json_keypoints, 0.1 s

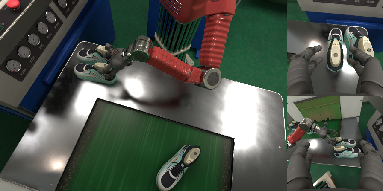R 470 -14 321, 46 74 -49, 79 -59 -17, 126, tips 18 -74 147, 18 74 147, -18 74 147, -18 -74 147. L 587 196 126, 56 -47 -68, -63 -77 0, 70, tips 19 43 147, 18 -43 147, -18 -43 147, -18 43 147. Camera 654 645 753, -22 -33 -92, -88 48 4
{"right": {"points": [415.4, -103.2, 379.4, 412.6, 29.3, 332.9, 527.7, -57.3, 308.7], "thumb": [18.4, -73.8, 146.7], "index": [18.4, 73.6, 146.7], "middle": [-18.4, 73.6, 146.7], "ring": [-18.4, -73.6, 146.7]}, "left": {"points": [519.3, 252.2, 207.7, 558.5, 161.7, 125.9, 615.4, 231.1, 125.7], "thumb": [18.5, 43.0, 147.0], "index": [18.4, -42.7, 146.6], "middle": [-18.4, -42.9, 146.6], "ring": [-18.4, 43.0, 146.7]}}

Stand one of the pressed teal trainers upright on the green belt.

{"right": {"points": [415.2, -103.3, 379.5, 412.5, 29.3, 333.0, 527.7, -57.2, 308.9]}, "left": {"points": [534.5, 238.0, 180.0, 574.5, 148.1, 98.4, 630.2, 216.3, 98.2], "thumb": [18.5, 42.1, 147.0], "index": [18.4, -40.7, 146.6], "middle": [-18.4, -41.0, 146.6], "ring": [-18.4, 41.0, 146.8]}}
